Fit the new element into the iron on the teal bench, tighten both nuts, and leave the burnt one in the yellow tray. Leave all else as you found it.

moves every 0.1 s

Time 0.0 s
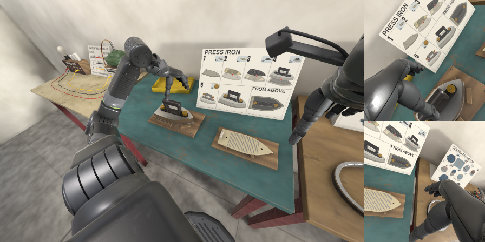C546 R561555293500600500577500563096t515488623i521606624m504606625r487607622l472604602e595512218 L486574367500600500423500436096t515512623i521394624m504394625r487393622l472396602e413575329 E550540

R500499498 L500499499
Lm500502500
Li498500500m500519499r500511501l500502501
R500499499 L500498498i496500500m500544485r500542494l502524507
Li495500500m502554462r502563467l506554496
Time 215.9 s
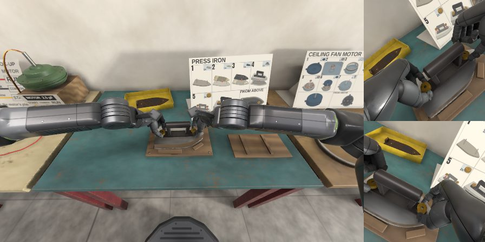C546 R514599331471596500501501600009t514530624i516564625m507543565r490541558l479540553e605551286 L480599329526596490468499405008t516469624i515435625m507457567r490460560l479461554e385543282 E500537

R498499497500557500500t502514496i501488496m500501498l500501499e448499532 L500498502501535499500t499488496i502512496m500500497r500499498l500499498
R498499497500557499500t502512497i501490497r500501499e439488532 L501498502501532498500t499489497i501510497
R498499497501542498500t501505499i501496499m500499500e451482523 L501498501500524498500t500495499i501504499m500500499l501500500
R499499498501520498500t501500500i501501500m500499501r500500501l500499501 L501498501500512499500t500499500i500499500m500500502r500501501l500501501
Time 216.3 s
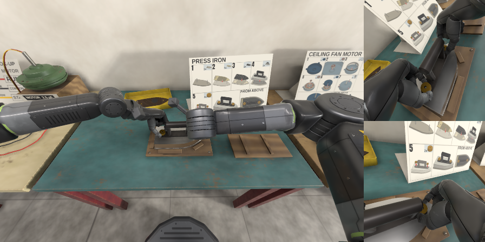C547 R514598331478595520567500574010t513530624i515564625m507544563r490542557l478541552e585547298 L480599330521596480431500428009t517470624i515436625m507457565r490459558l479460552e386544282 E500537

R501499500500489499500t501499500i500501500r500499501e509489496 L500498500500495500500t500501500i500498500
R502499502499461500500t502498500i500501500 L500498498500479500500t499501500i500498500
R503499501499446500500t501498500i500502500 L500499497500469501500t499501499i500498500
R503499501499441500500t501498500i500501500 L501499496500465501500t499502499i500498500e501500501
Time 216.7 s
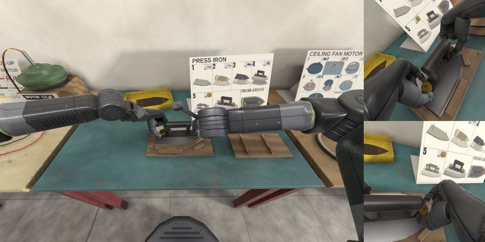C547 R513598331472596509533500594013t514527624i516566625m507543564r490541558l478540553e597544292 L479598329524596485448499415012t516472624i515433625m507457567r490461559l478461553e385541281 E500537

R502500501500445500500 L501500497500462500500e505509506
R501499502500451500500m500500503r500500502l501500501 L500500498500459500500t500501500i500499500
R500499501500457501500t500499500i500501500m500500506r500499504l500500503 L500499498501454500500
R500498502500461501500m500500506l500500503 L501498497501449500500t500501500m500500503r500500502l501500502e537501531
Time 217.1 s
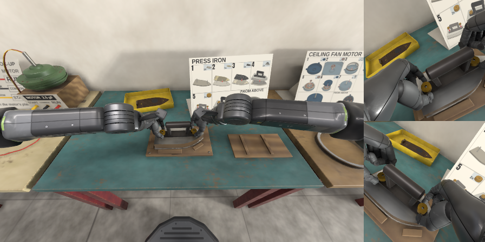C546 R514599331474596489464501593014t515526624i515567625m507543567r490540560l478540554e608544283 L479599329529596501503500400015t516473624i515431625m507457567r490461559l478461553e389545286 E500537

R500498502501464501500t500505500i499497500m499501507r500500506l500499506 L502499496500444500500t499497500i500504500m499500508r500499507l500500506
R499497502501466502500 L503499497500442500500l500500506e561502538
R498499500500473502500t500504500i500496500l501500503 L503500497500451501500i500504500
R498499500500483501500t500504499i501497499l501500500e495521505 L501499497500470502500t499500500i500502500m500499501e536498517
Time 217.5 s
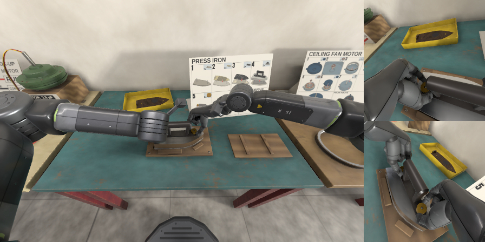C547 R513598331480596478426500568012t515528625i515566625m506544574r490540566l478539560e607546284 L480599329522595521571500430011t515471624i515434625m506457574r490460565l478461559e410546299 E500537

R499499499500492500500t501509498i502492498m500500497r500500497l501501498e498521502 L500499497499487501500t501495499i501507498m500500498r500500499l500500499
Rt501512496i502490497l501500497 Lt501493498i501509497m500500497r500500497l501500497
Rm500500497r500500497 Lt500497499i500504498m500500497
Rt501512497i501489497m500500497r500500497l500500497 Lt500496499i500505499m500500497r500500497l501499497
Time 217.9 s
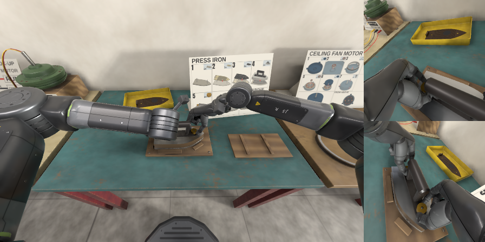C547 R513598331482595477422500562009t515530624i516564625m506544571r490540563l479539557e607551284 L480598329518596523579500438009t515470623i516435625m506457572r490460563l479461557e414545300 E500537

Rm500500497 Lt501495499i501507499m500500497r500500497
R499498499500501500500i501489497m500500497r500500497l500500498 L499499499500503500500t501493498i501510498m500500497l500500498
R500498499501511499500t501513497i501488497m500500497r500500497l500501498 L498499500500521500500t501492498i502511497m500500497r500500497l500500498e479493490
R501499498501523499500t501513496m500500497l500501498 L498499501500543500500t501490497i502512496m500500497l500500498
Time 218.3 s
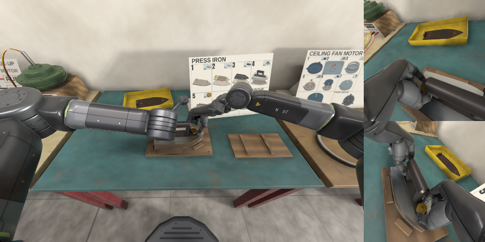C547 R513598331481596478425500566009t515530624i516564625m506544567r491540560l479540554e607550284 L480599329520596521571500430009t515469623i516435625m506456568r491460560l479460554e410543299 E500537

R501499497500532499500t501514496m500500497r499501497l500501498 L497499501500556500500m500500497r499499497l500499498e442495466
R501499497500535500500t501513496m500500497l500501498e503496497 L498499501500558500500t500488497i501513496m500500497l500499498
R501500497500540500500e497510502 L499499501500555500500
R501500497500545500500t502511497i502489497m500501498r500501499l500501499 L500499501500550499500m500499498r500499499l500499499e470497473
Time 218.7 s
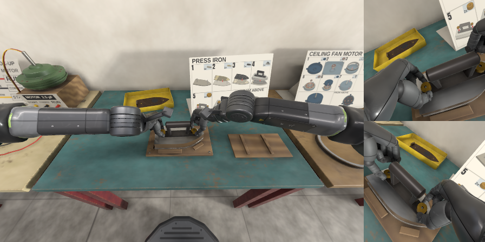C547 R514599331473596490465500594009t515531624i515565625m506544564r490541557l478541552e609549283 L480599329528596500501499400008t516469624i515436625m506456564r490459557l478459552e390542286 E500537

R500499497500550500500t502510497r500502499 L500499502500544499500
R500499497500553500500 L500499502500538499500e492493491
R499499497500557500500t501511497 L500499502500535499500t500489497r500499499
R498499497500559500500e438491533 L500498502500533499500t500490497i502512497
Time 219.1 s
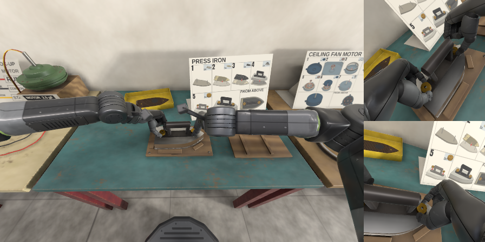C546 R514599331472595511538501593010t515530624i516564625m506545562r490543556l478542551e596551292 L480599330523596484446499416009t516469624i515436625m506455563r490458556l478458551e385540282 E500537

R498499498501544499500t501505499i501496499e450483524 L501499501500524499500t500495499i501505499
R499498499501522498500t501500500i500501500e472483511 L501498500500513499500t499500500i500499500r500501500
R501499500500492499500t502499500i500501500 L500498499500497500500t499500500i500498500
R502500501499463499500t502499500i500502500 L500499499500481500500t499501500i500498500
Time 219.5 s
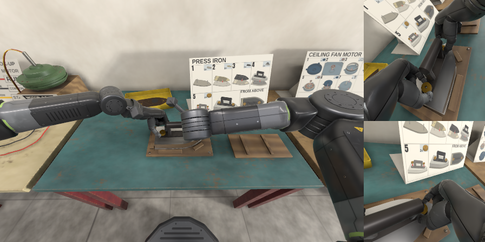C546 R514599331478595520566499575012t514528624i516565625m506545562r490543556l478542551e586546297 L480599330521596480431500428011t516471624i515434625m506455563r490458556l478458551e386541282 E500537

R504500501499446499500t501498500i500502500 L500500497500470500500t499501500e497495496
R503499501499441500500t500498500i500502500 L501499497500465500500i500499500
R501499502499444500500 L500500497500461501500e504508506
R500498502500451501500t500499500i500501500m500499502r500499501l500499501 L500499498500459500500
